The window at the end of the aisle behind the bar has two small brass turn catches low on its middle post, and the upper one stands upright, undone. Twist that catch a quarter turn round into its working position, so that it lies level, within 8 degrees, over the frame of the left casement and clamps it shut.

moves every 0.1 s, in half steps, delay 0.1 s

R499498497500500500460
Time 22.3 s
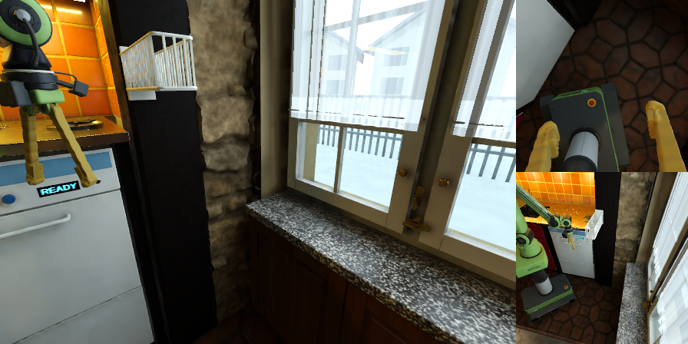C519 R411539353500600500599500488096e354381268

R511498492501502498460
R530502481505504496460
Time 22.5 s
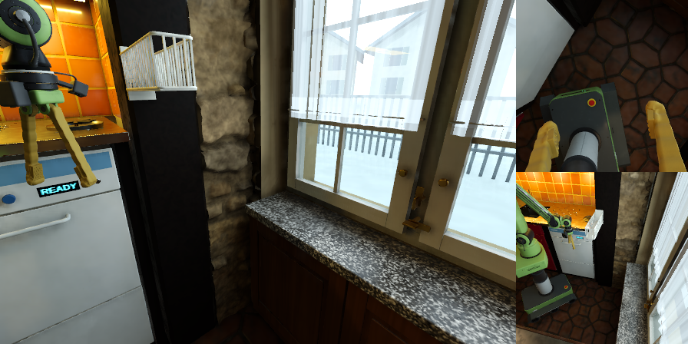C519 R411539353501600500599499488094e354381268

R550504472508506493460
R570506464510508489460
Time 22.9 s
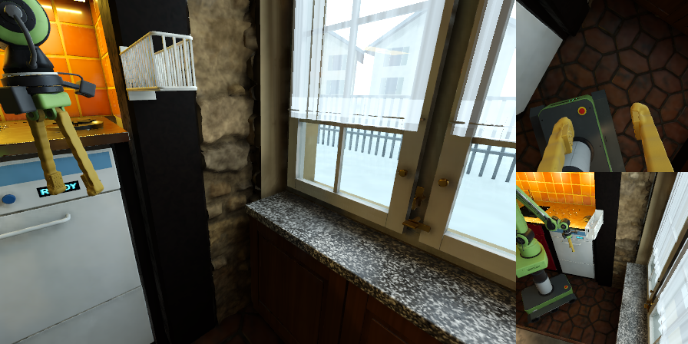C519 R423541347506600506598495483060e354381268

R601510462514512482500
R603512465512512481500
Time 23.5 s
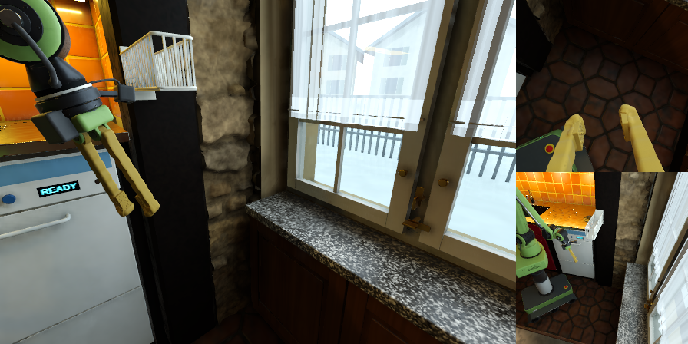C519 R456545337524595520593483468040e364382274

R609516493514512485500
R609514497514510485500
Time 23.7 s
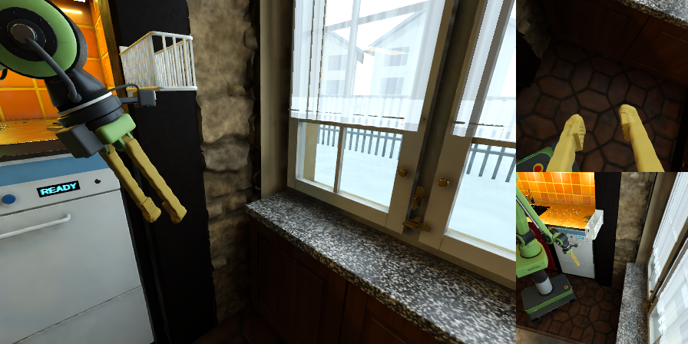C519 R468547336530592524591480463040e372383277

R608514504516510486500
R608516508516512486500
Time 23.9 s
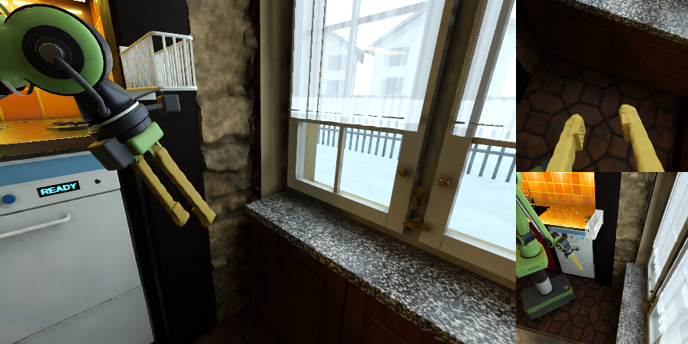C519 R480549336536589529588478459040e381385280

R606518512516512486500
R604516517518510487500
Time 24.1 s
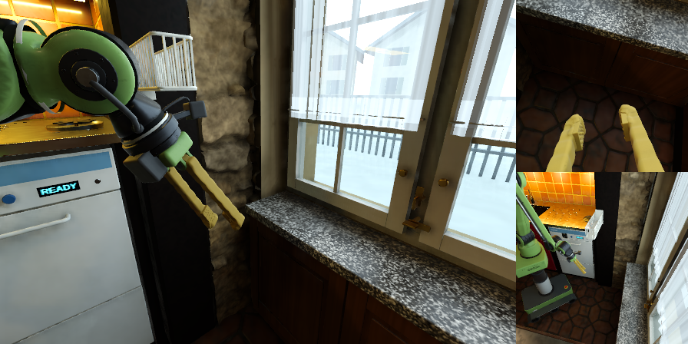C519 R492551337541585532585476453040e391388283

R604516522517510489500
R604518524517510489500
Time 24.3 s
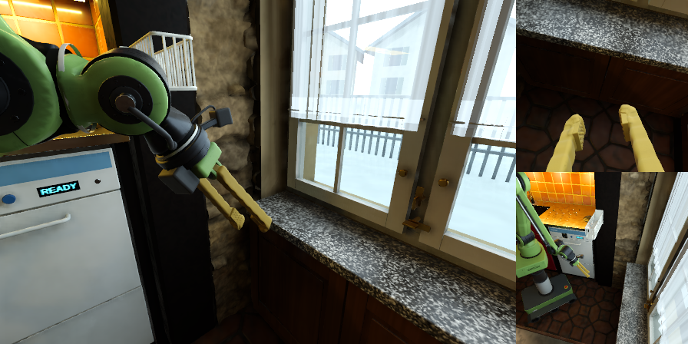C519 R503553339546581536582476449040e400392285

R601516527518510487500
R599516530520508488500
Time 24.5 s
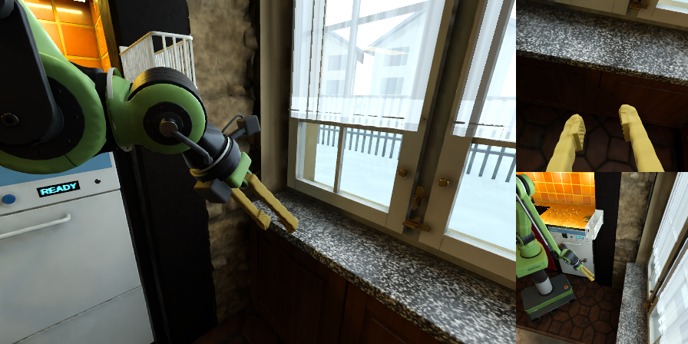C519 R514555342551576540579476444040e409397287

R599516535520508488500
R600516538519508489500
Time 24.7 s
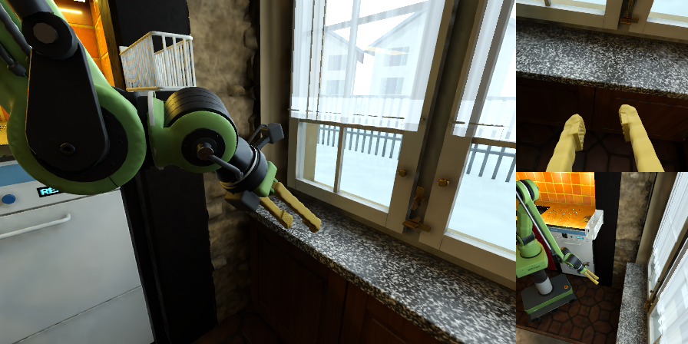C519 R525557346555571543577477440040e417402289

R596516540519508489500
R595516542520508488500
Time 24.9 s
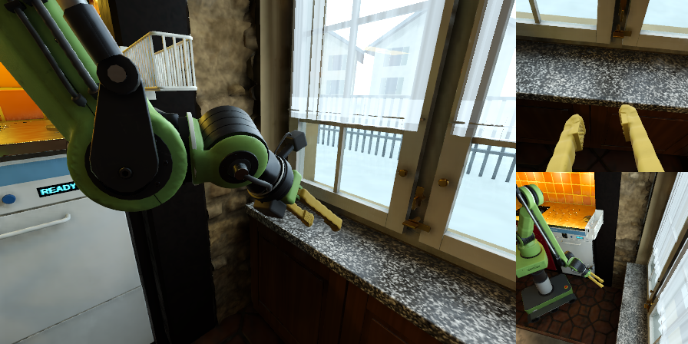C519 R536559350559566546574478436040e425408292

R594516544522508489500
R593516547522506489500
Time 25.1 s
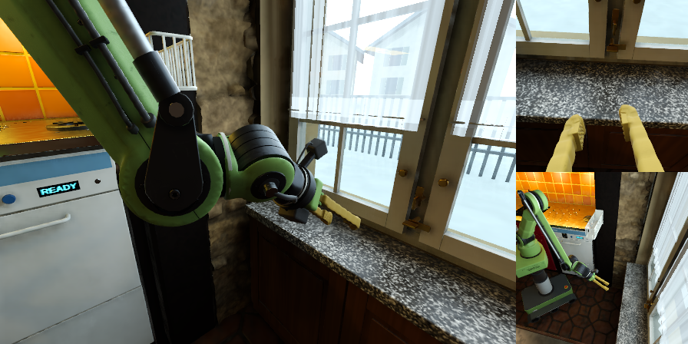C519 R547561355563560549571480433040e432414294

R592518549522506489500
R589516550521506490500
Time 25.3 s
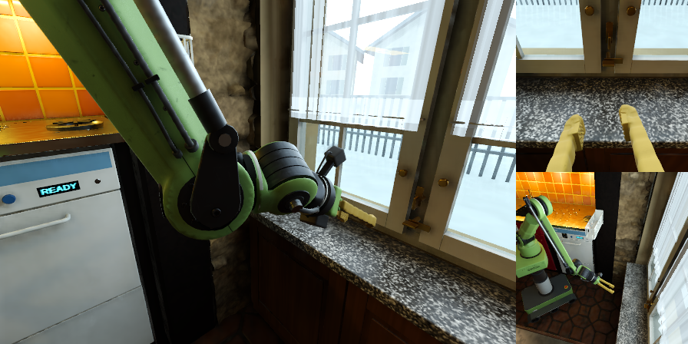C519 R557564361567553552569483429040e438421297

R587514554521506490500
R588516556521506490500
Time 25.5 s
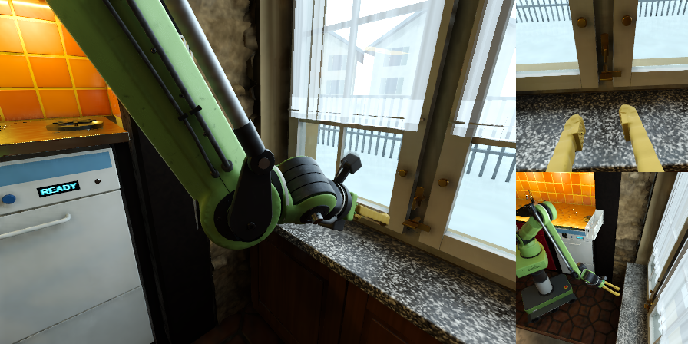C519 R567566366570547554567486427040e444428300

R587516558522504489500
R585514557523504489500
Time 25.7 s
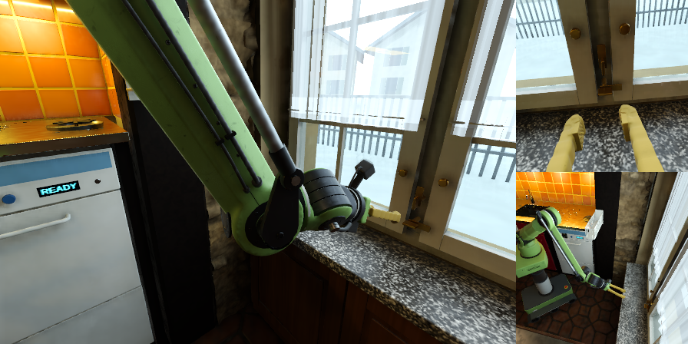C519 R577568373572540556565489424040e449437303

R580514554522504491500
R572512553520504492500
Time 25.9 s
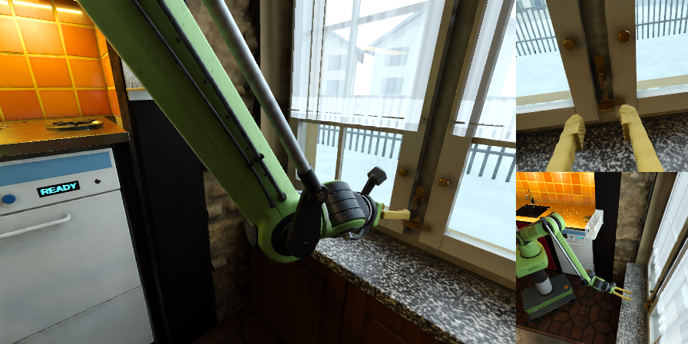C519 R586570379575533558563494423040e454446306

R560510544515502492500
R545508534513502493500
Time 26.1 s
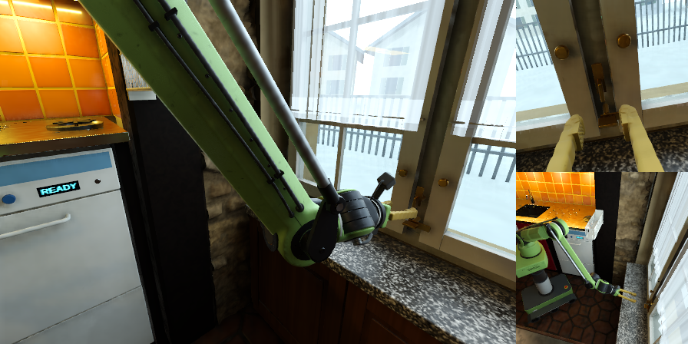C519 R594571385576527559562497422040e458454309

R531504523509500496500
R518500514506500496500
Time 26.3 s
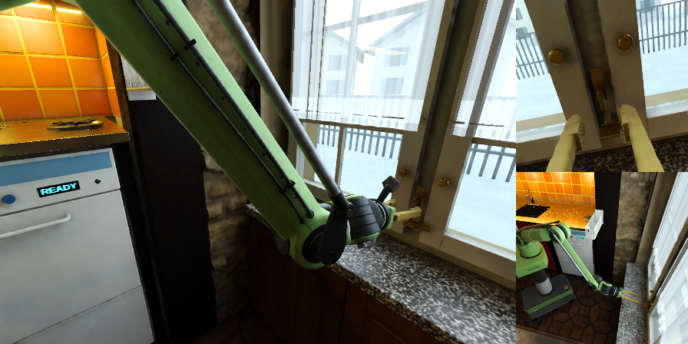C519 R598572388577523560562499421040e460460311

R509498505
hold
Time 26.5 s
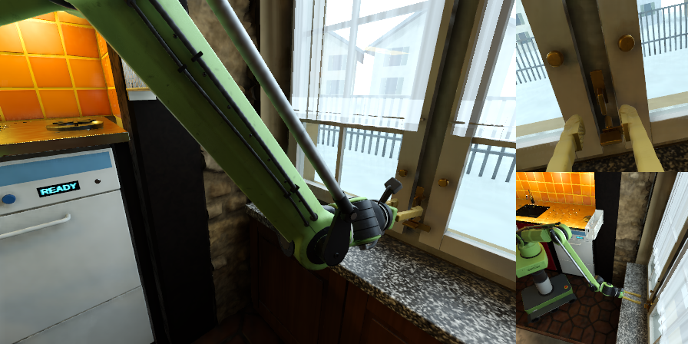C519 R600572389577521560562500421040e461463311

R501498498
hold
hold
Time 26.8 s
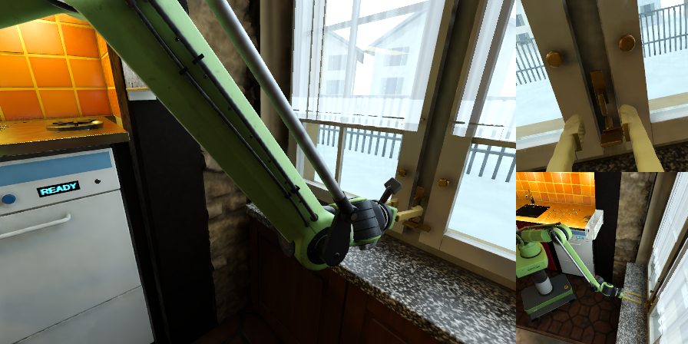C519 R600573390577521560562500421040e461464312

hold
hold
R500496496
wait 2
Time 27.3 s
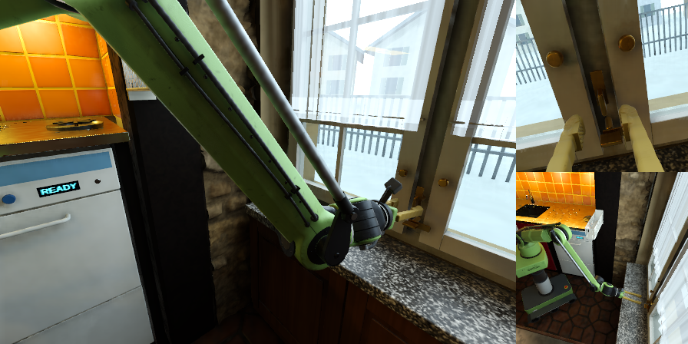C519 R600572389577521560562500421040e461464311

R501498498
R511500505501500498500
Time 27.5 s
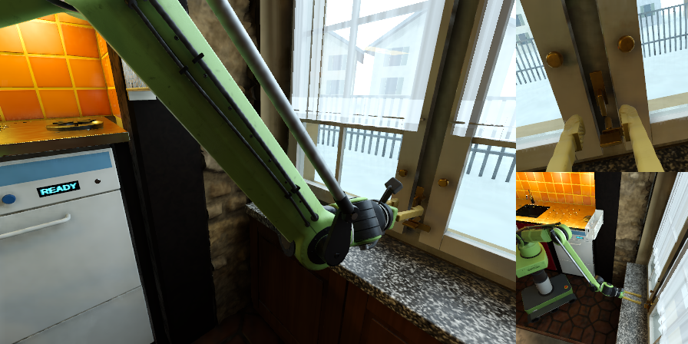C519 R600572389577521560562500421040e461464311

R520502513505500496500
R528504519505500494500
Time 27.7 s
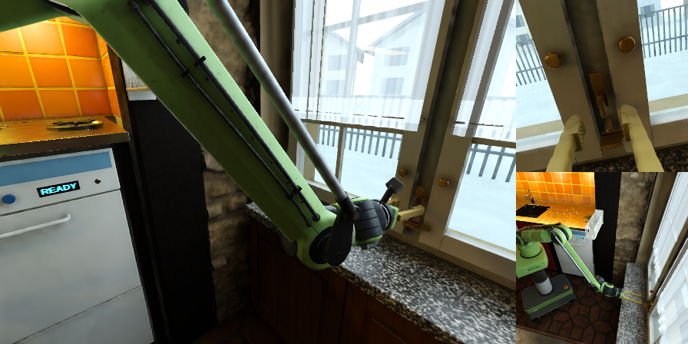C519 R602572391577520560562500421040e461465312

R533502524506500492500
R533502524506500492500
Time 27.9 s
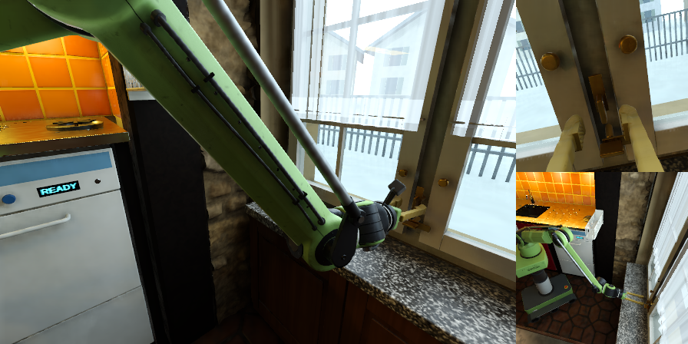C519 R605573393578516561562500421040e462469313

R530504520506500492500
R524502515505500494500
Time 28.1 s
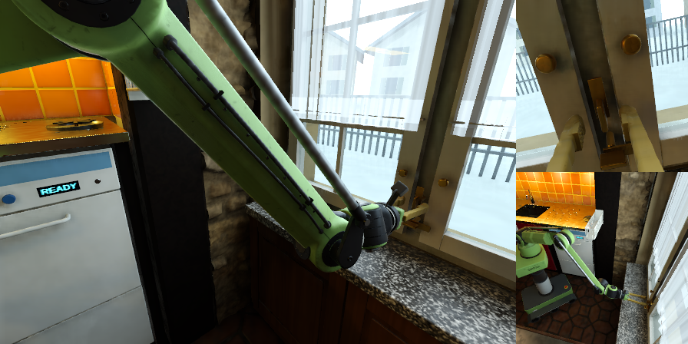C519 R609574396578513561562500421040e463474314

R517502511505500496500
R508500506
